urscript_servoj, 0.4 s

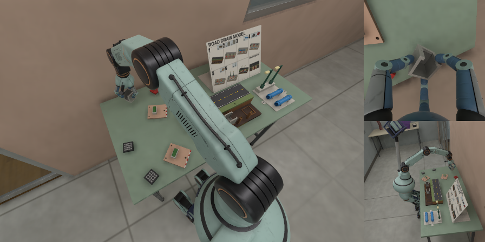R joints 3 49 60 5 51 -24, 667 -19 89, 17 5 -98, 93 32 18, 52, tips 0 -32 146, 30 17 146, -30 17 146. Torso joints 220. Base. Camera 27 162 704, 40 -37 -84, -68 -73 0
servoj([0.0501, 0.8592, 1.0470, 0.0876, 0.8965, -0.4266])
rq_move(162)
set_thumb([0.000, -0.032, 0.146])
set_index([0.030, 0.017, 0.146])
set_middle([-0.030, 0.017, 0.146])
set_torso([0.220])
set_base([0.000, 0.000, 0.0000])

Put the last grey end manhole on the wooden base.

servoj([0.1550, 0.6297, 1.4094, 0.1123, 0.7727, -0.3796])
rq_move(189)
set_thumb([0.000, -0.022, 0.143])
set_index([0.014, 0.009, 0.141])
set_middle([-0.014, 0.010, 0.141])
set_base([0.000, 0.000, 0.0001])
